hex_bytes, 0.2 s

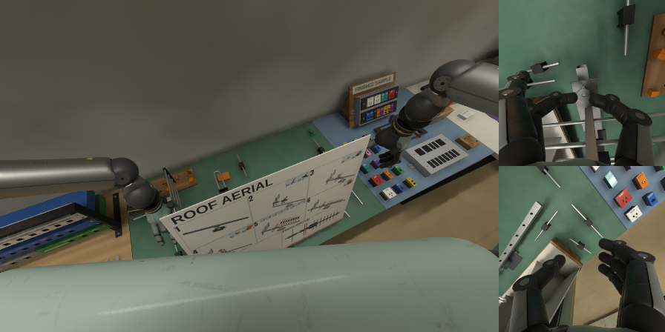R 448 561 376, 0 100 0, 96 0 -29, 52, tips 0 -35 144, 23 34 146, 0 34 146, -23 34 146. L -302 711 196, 0 100 -3, -16 3 99, 16, tips 0 20 129, 23 -83 142, 0 -13 131, -23 -87 141. Base. Camera 845, 0 85 52, 100 0 0

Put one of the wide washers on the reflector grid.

80080080080080080096A800800800800800800800800800800800800800800800800800800FF18008008008008008008007F780C800800800800800800
